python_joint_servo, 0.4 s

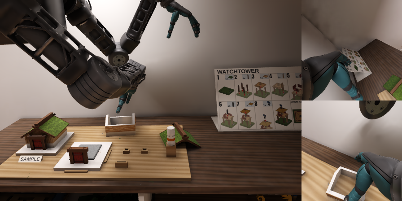R joints 38 -8 -87 78 65 -56 -11, 201 269 131, -35 -4 -94, -7 100 -2, 96, tips 15 -31 112, 21 124 112, 4 124 114, -13 125 110. L joints 24 31 3 128 33 -111 18, 488 315 433, 0 0 -100, -100 0 0, 96, tips 15 12 123, 21 -106 124, 4 -106 125, -13 -107 122. Torso joints 726. Base. Camera 405 -710 456, -6 96 -29, 100 5 -4
right.servo_j([0.670, -0.136, -1.510, 1.358, 1.127, -0.986, -0.186])
right.gripper.move(0.096)
right.move_thumb(0.015, -0.031, 0.112)
right.move_index(0.021, 0.124, 0.112)
right.move_middle(0.004, 0.124, 0.114)
right.move_ring(-0.013, 0.125, 0.110)
left.servo_j([0.427, 0.539, 0.045, 2.228, 0.576, -1.936, 0.307])
left.gripper.move(0.096)
left.move_thumb(0.015, 0.012, 0.123)
left.move_index(0.021, -0.106, 0.124)
left.move_middle(0.004, -0.106, 0.125)
left.move_ring(-0.013, -0.107, 0.122)
torso.move(0.726)
base.move(0.000, 0.000, 0.000)

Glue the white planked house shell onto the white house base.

right.servo_j([0.680, -0.183, -1.508, 1.286, 1.168, -0.996, -0.268])
right.move_thumb(0.015, -0.031, 0.111)
right.move_ring(-0.013, 0.125, 0.109)
left.servo_j([0.427, 0.538, 0.046, 2.227, 0.577, -1.936, 0.306])
